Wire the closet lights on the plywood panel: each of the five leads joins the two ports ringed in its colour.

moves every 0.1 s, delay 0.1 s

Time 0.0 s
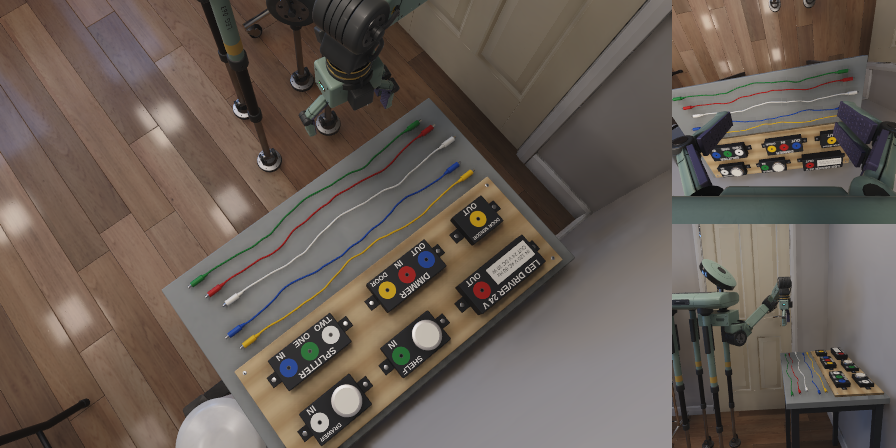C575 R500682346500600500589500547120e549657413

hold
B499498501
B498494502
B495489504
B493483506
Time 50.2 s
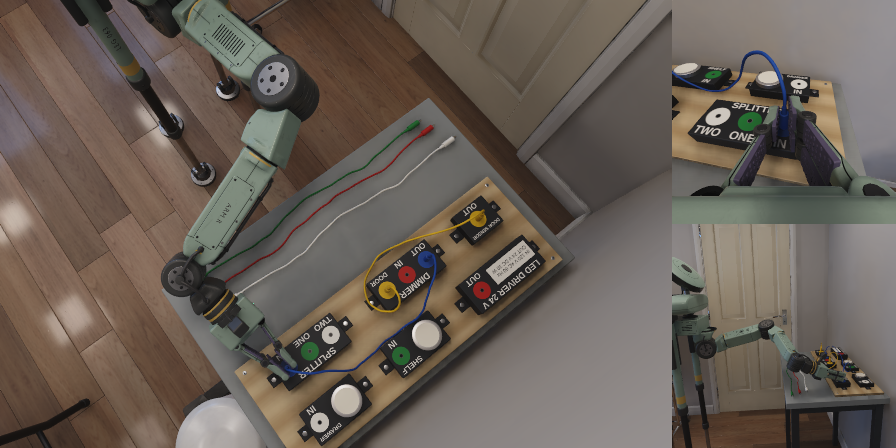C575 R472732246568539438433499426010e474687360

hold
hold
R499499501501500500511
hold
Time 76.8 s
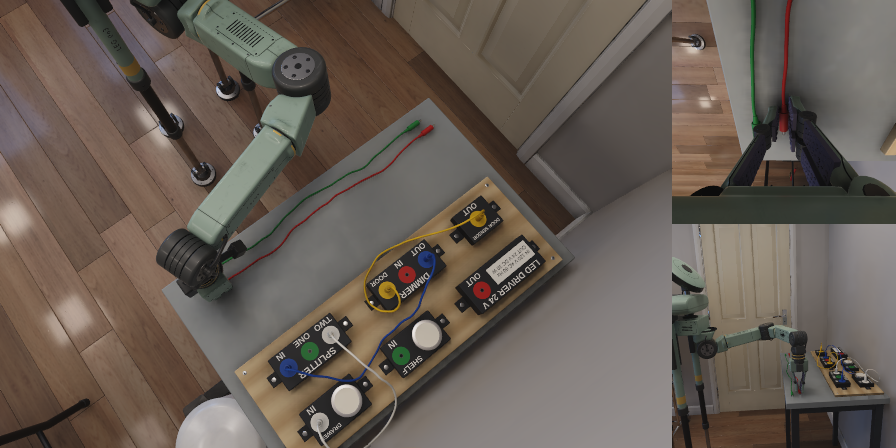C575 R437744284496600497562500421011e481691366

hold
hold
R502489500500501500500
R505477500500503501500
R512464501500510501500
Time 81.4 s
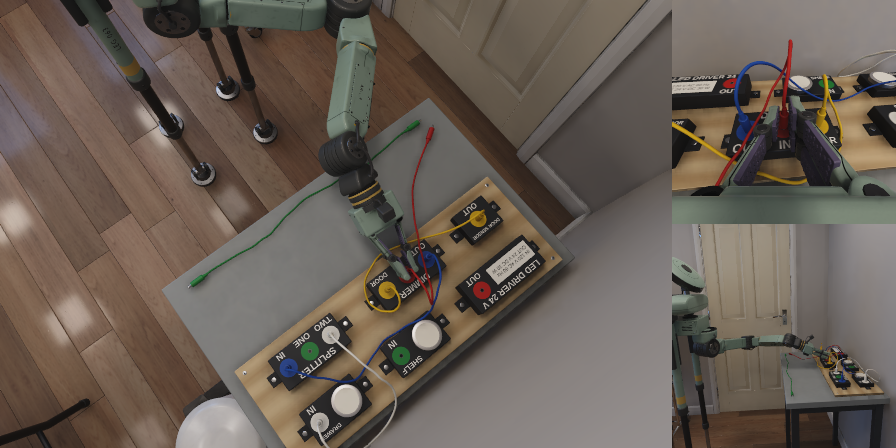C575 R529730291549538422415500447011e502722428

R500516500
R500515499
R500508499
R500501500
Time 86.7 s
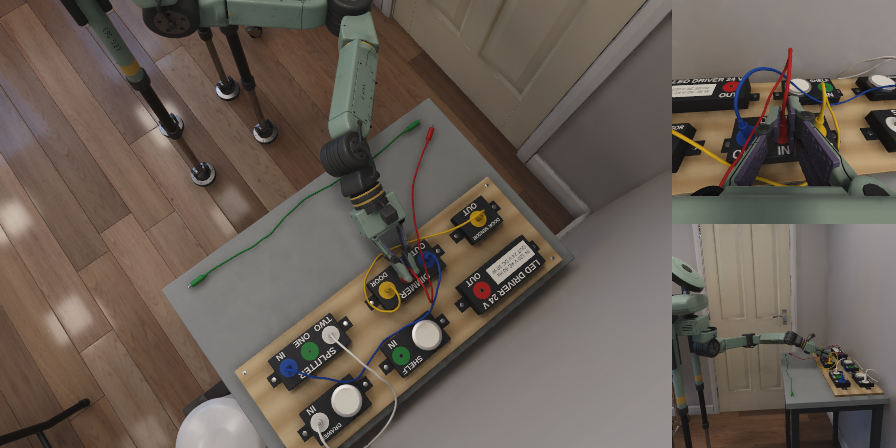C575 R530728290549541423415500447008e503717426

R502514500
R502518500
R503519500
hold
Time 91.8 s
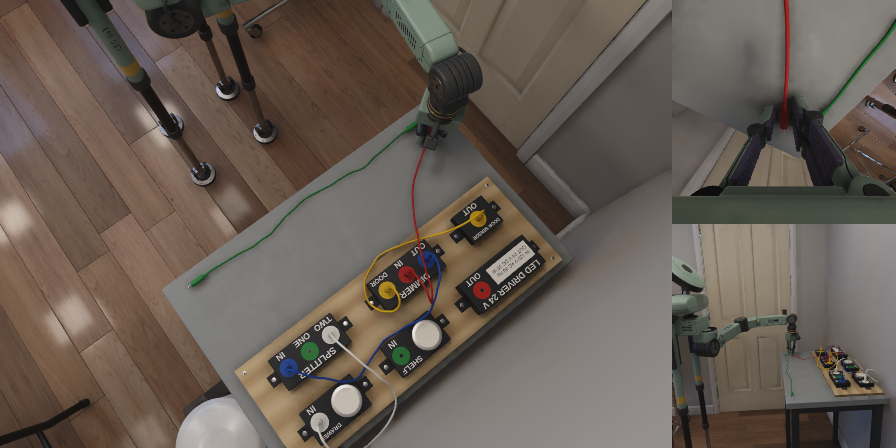C575 R547743366502600506406500533022e500690440

hold
hold
R500500500500500500478
hold
hold
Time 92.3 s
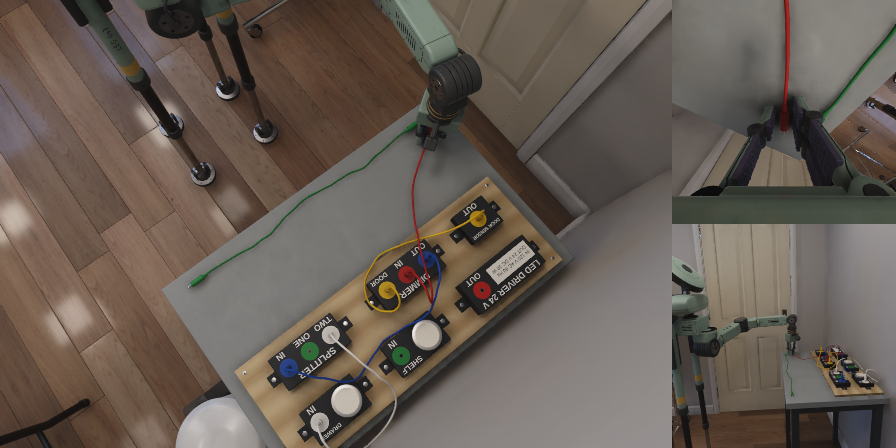C575 R547744366502600506406500533020e500691440

hold
hold
hold
hold
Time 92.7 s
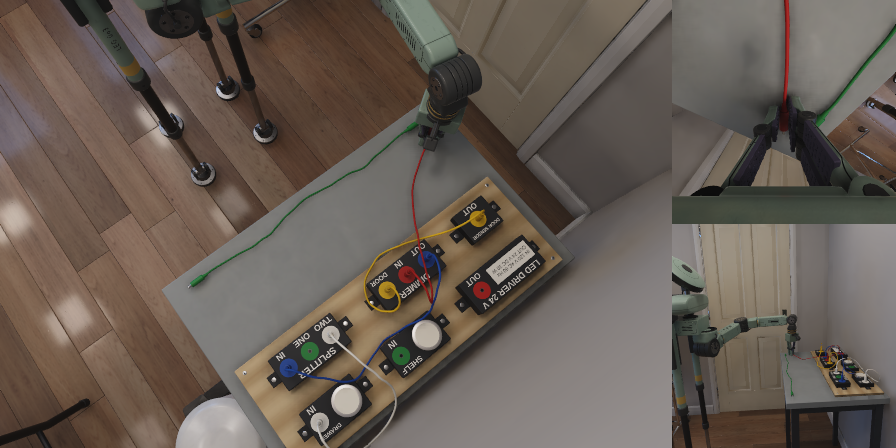C575 R547744366502600506406500533011e500691440

hold
R500490499500499500500
R501479495500498500500
R503468487500495500500
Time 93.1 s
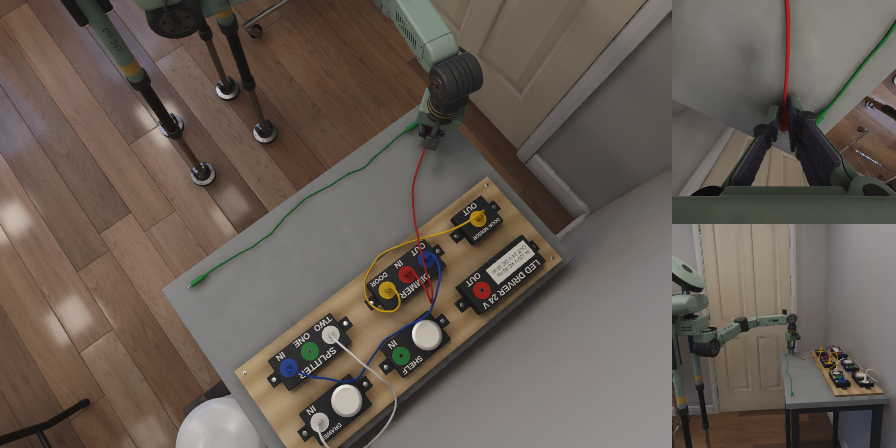C575 R547741366502600506405500532010e500690440

R505461477499492500500
R508454466495487500500
R509452457491484501500
R511455452484482501500
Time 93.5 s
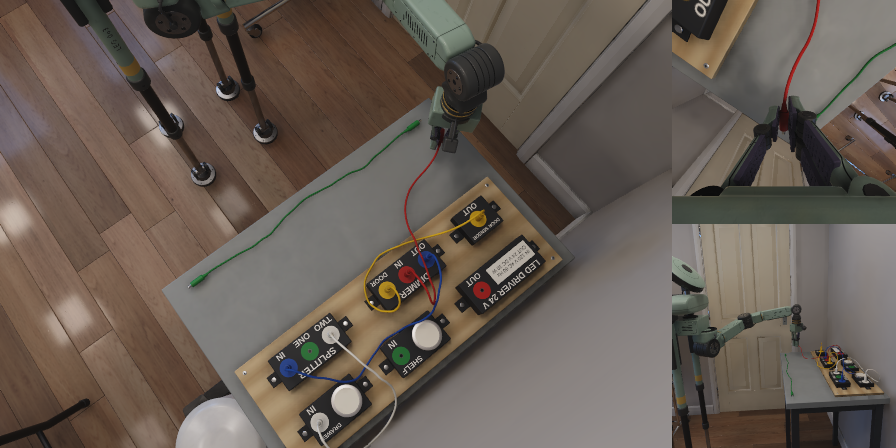C575 R550724354500600501402500518010e500683429

R512458448479481500500
R513462446475479499500
R512467446473479497500
R513471443471480495500
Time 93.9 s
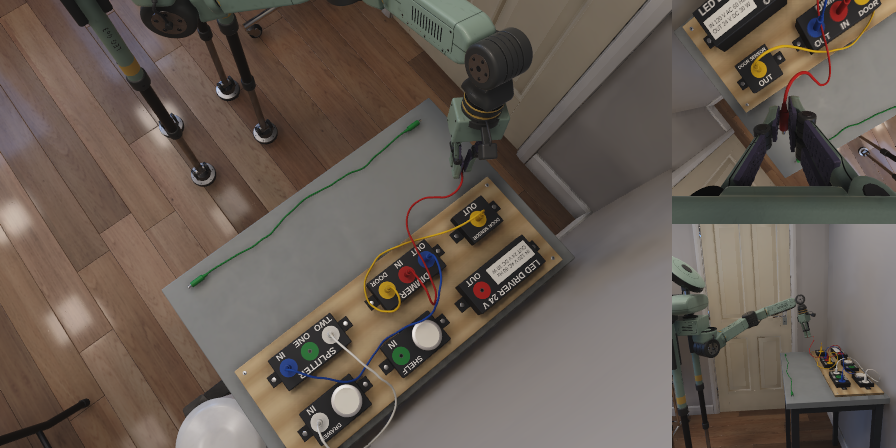C575 R555707332503596471401500489010e499679416

R513476442471481493500
R514482439472482491500
R515489437472483489500
R516502438474488488500
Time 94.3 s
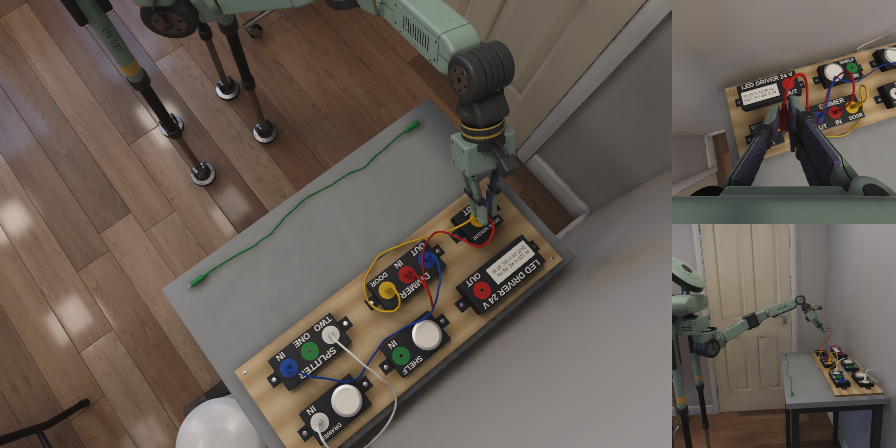C575 R560697307524576440407500463010e499681416

R516516441475493488500
R513533450478497489500
R510544466483499491500
R505547481488500494500
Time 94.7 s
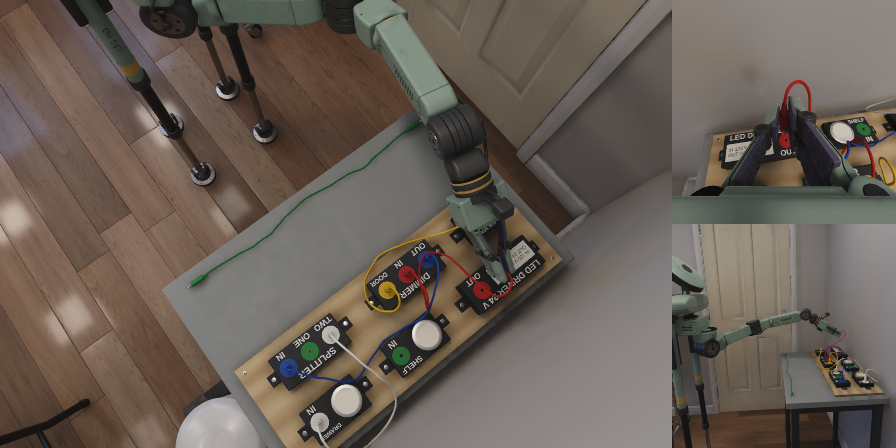C575 R566706284540549423411500454010e502692411

R501542492494500497500
R499533499
R499523500
R500513501
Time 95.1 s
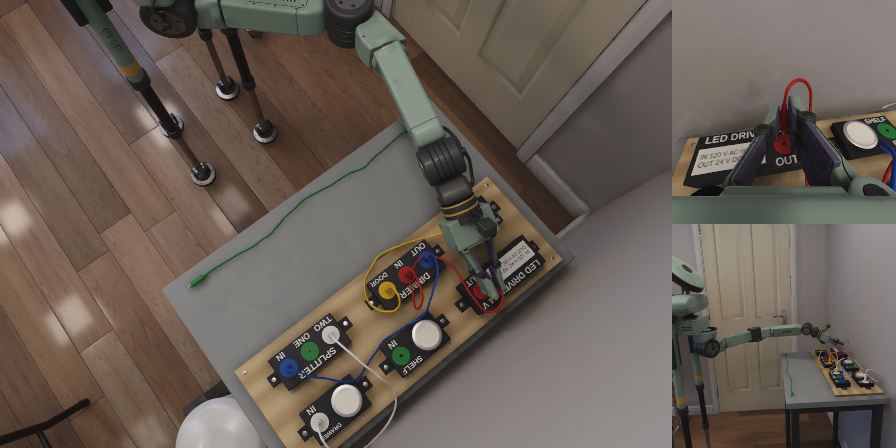C575 R567721281542541419412500453010e503705412

R500506501
hold
hold
R500500500
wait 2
R499504499500500499500
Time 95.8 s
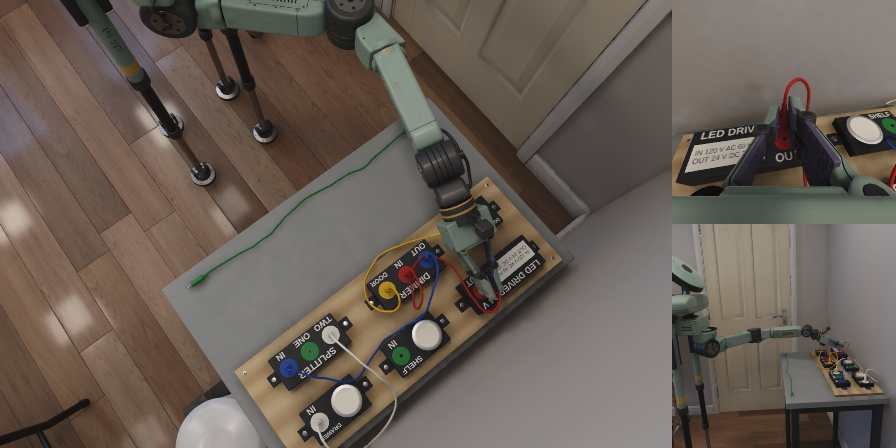C575 R567724281542541419411500454010e503707412

R499509499
R499511499
R500508500
R500506500
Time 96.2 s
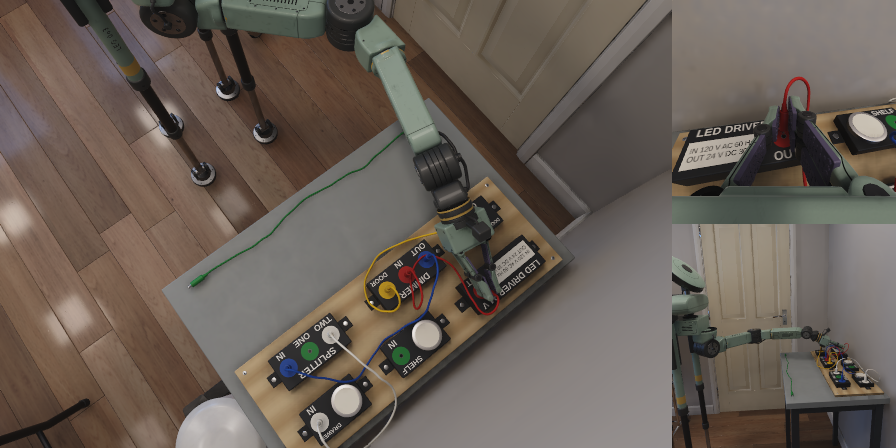C575 R567727281543541419411500454010e503708412

R500505501
R499504503
R498503505
R497503507
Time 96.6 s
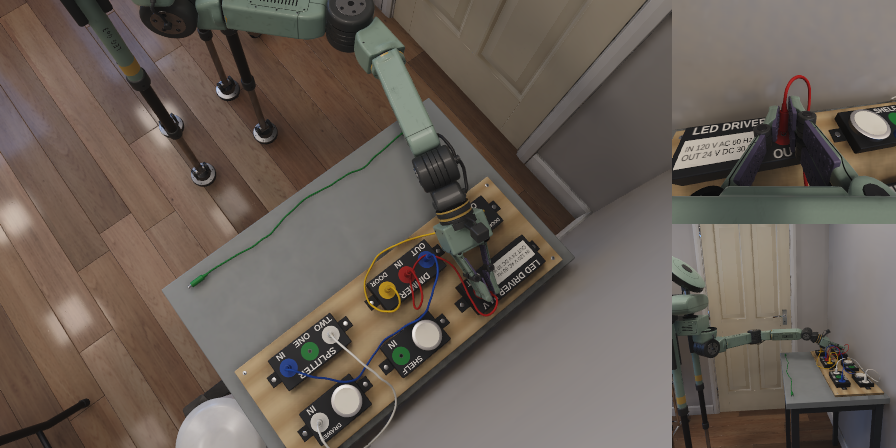C575 R567728281543540419411501454010e503709413

R497505507
R498508505
R499511502
R500514500
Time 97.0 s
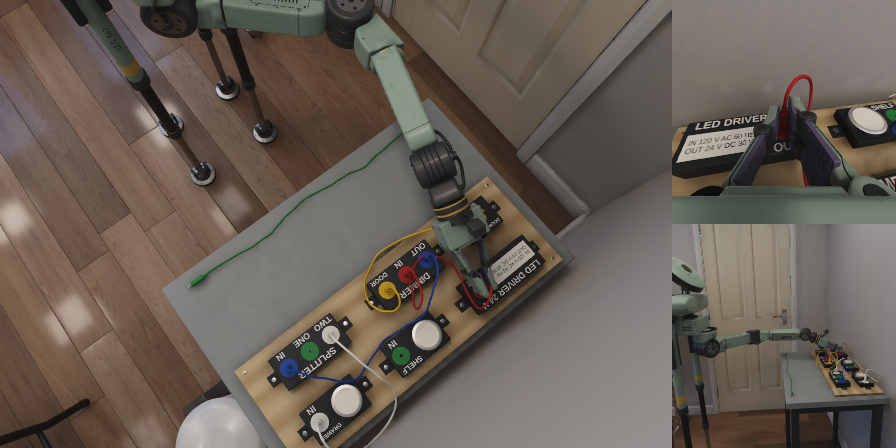C575 R566728283543539419411500454011e503710415

R501516500
R501515500
R501511500
R500505500
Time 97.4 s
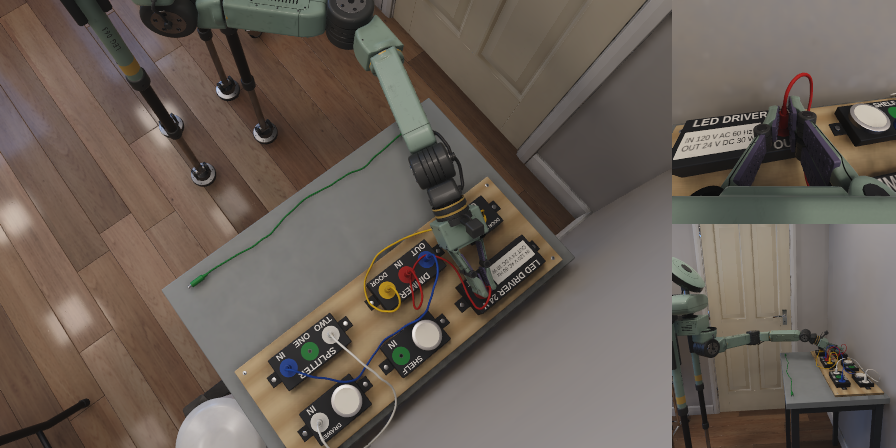C575 R566730283543538418411500454011e503712415

R500499501
R500498501
hold
hold
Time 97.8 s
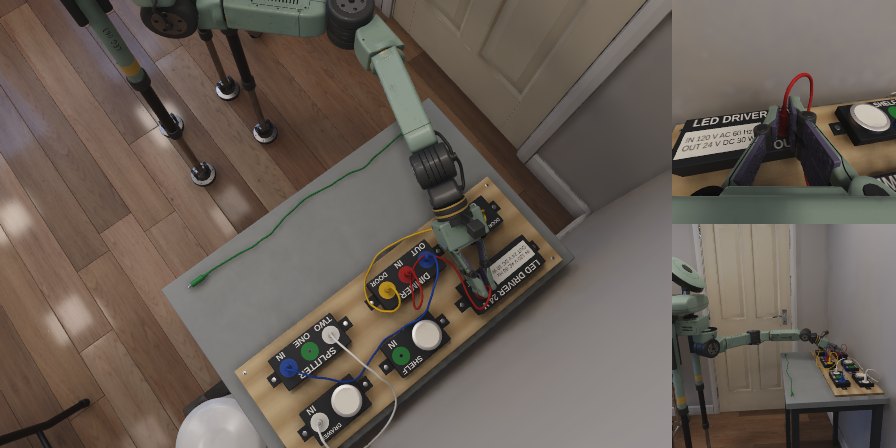C575 R566730283543540419411500454011e503710415

R499498501500500500511
R499499501
hold
hold
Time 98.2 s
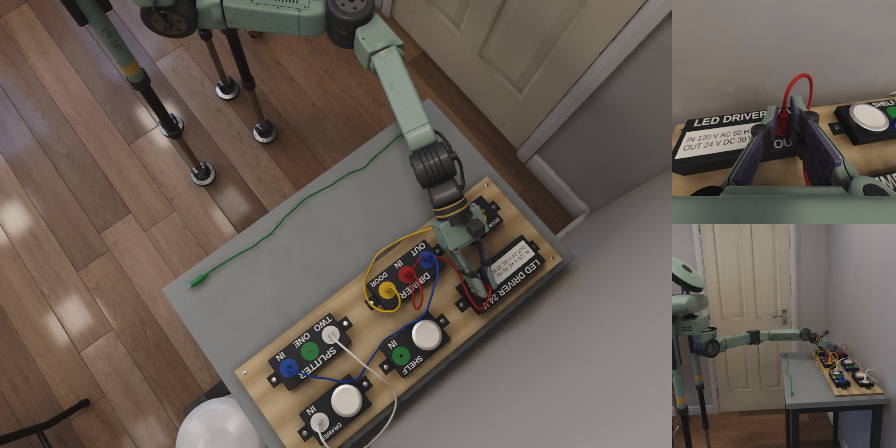C575 R566729283543540419411500454019e503710415

hold
R500499501
R497493507
R493484515
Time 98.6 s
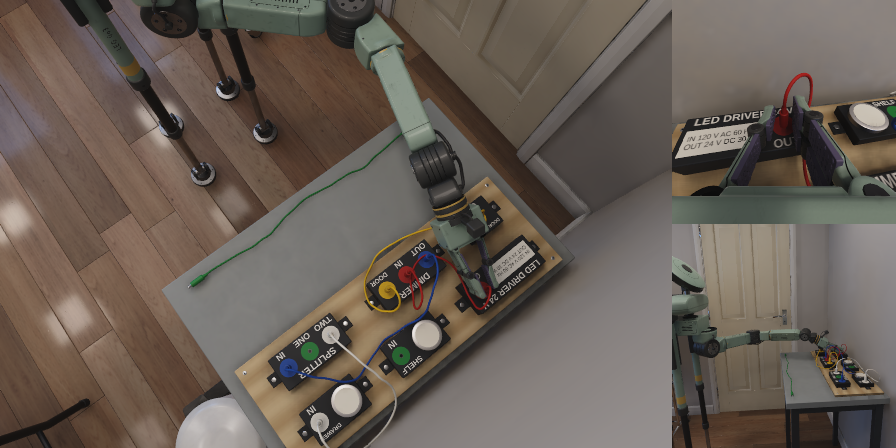C575 R565729284542541419411500454022e503710415

R489471522500501501500
R488461527502503502500
R489451532508509503500e498474523
R488445538514516505500e497471514
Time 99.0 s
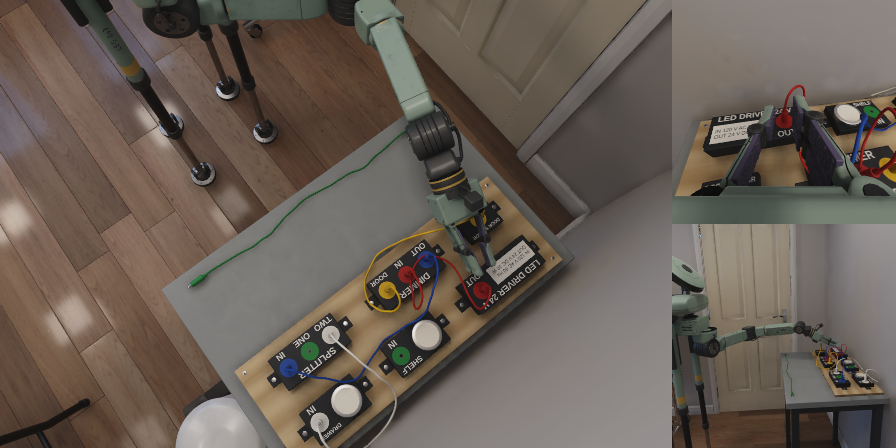C575 R561716294540543419410500456022e503705425

R485448545518522506500e497470505
R483456551520525506500
R482469557522528505500
R481485558523528503500
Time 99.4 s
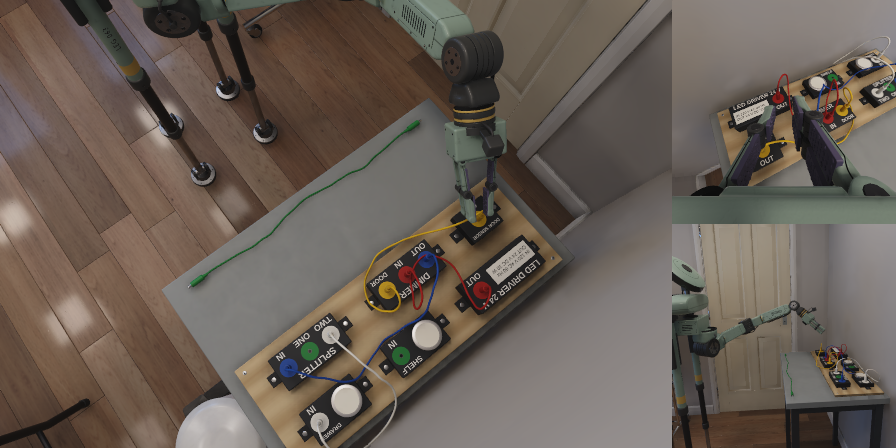C575 R556696314512566426401501485022e502692429

R481498558524528500500
R482509557524528498500
R483520555523528495500
R483528554523528493524
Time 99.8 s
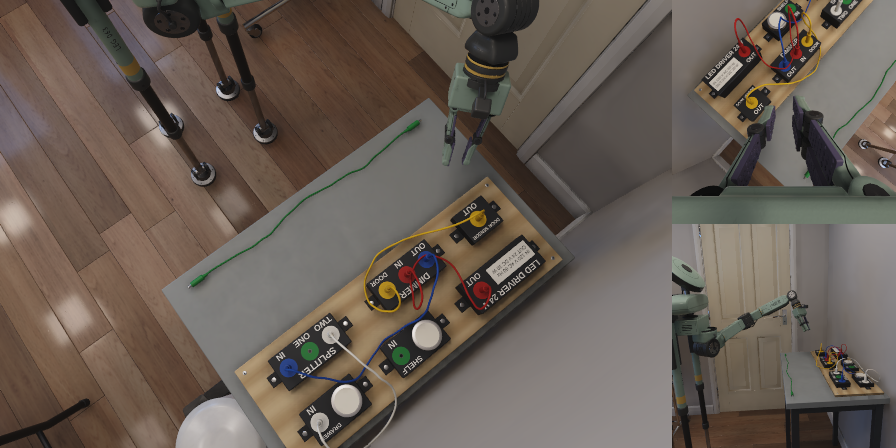C575 R549696335490585448402501520022e500682427

R483536552523527491500
R483542550522527489500
R484548546519525489500e493498535
R487549539515522490500e491498535
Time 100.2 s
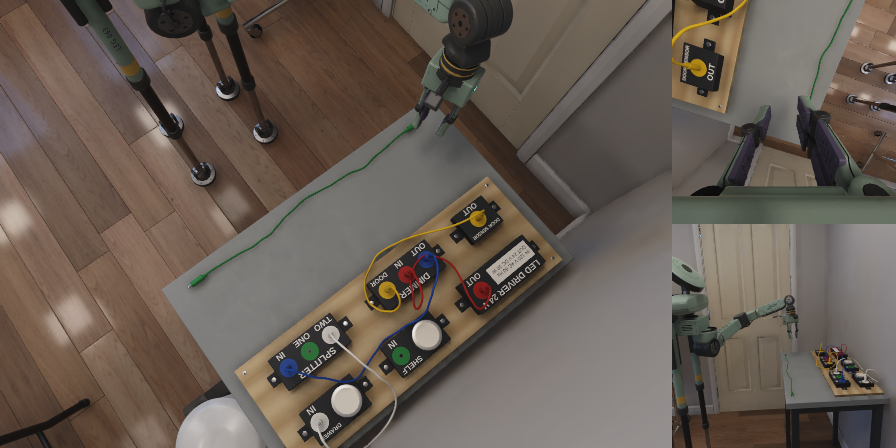C575 R541713360491599486420501560038e499682437

R489546530511518491500
R493539520508513493500
R496531511505508495500
R498522505503504498500
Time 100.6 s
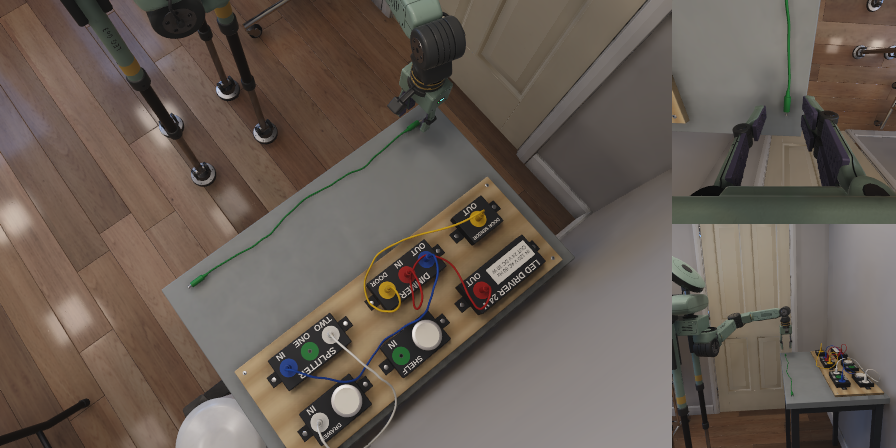C575 R537731371503600502437500577046e496684450

R499513502
R500505501
R500501500500500500500
R500500500
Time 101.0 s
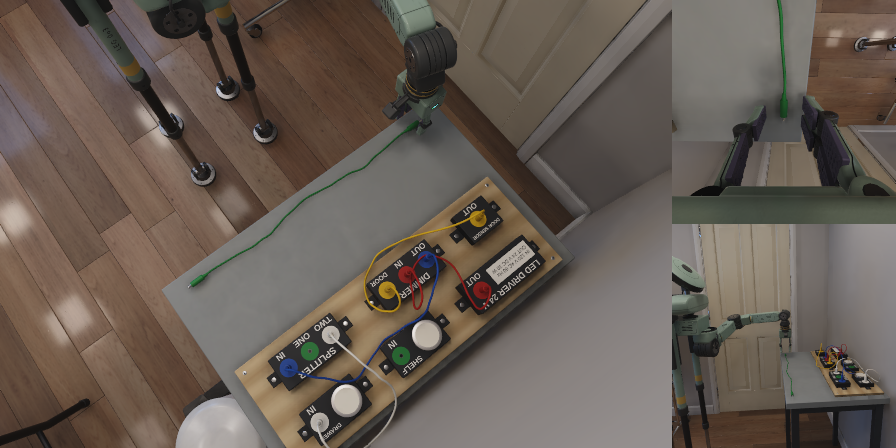C575 R537736372504600503439500579046e496686451

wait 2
R500505500500500500476
R500511499
R500514499500501500500
R500513500
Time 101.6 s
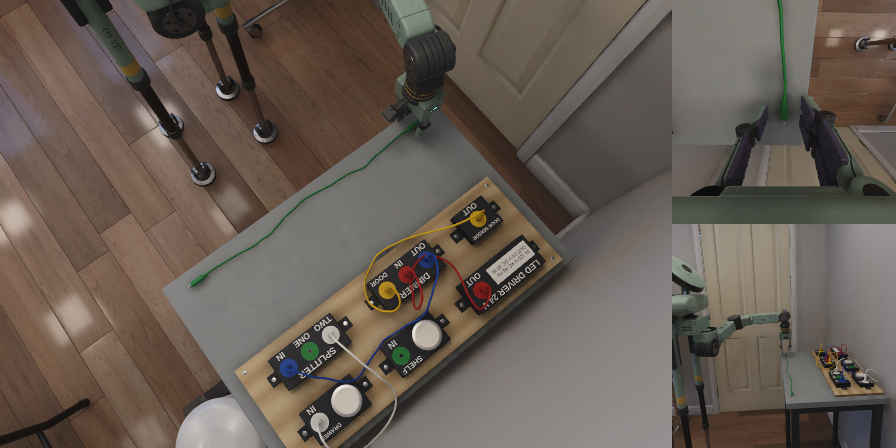C575 R537739372504600504439500579038e497687451

R500511500
R500510500
R500508500
hold
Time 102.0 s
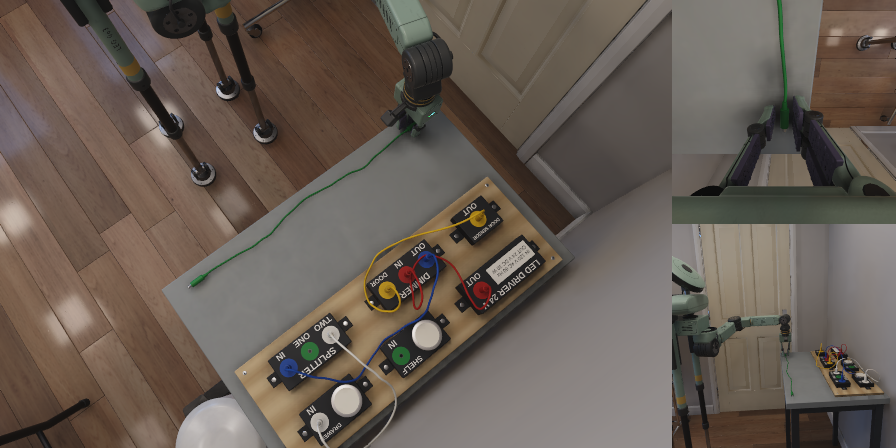C575 R537743372504600504439500580022e497689452

R500501500
R500500500499500500478
hold
hold
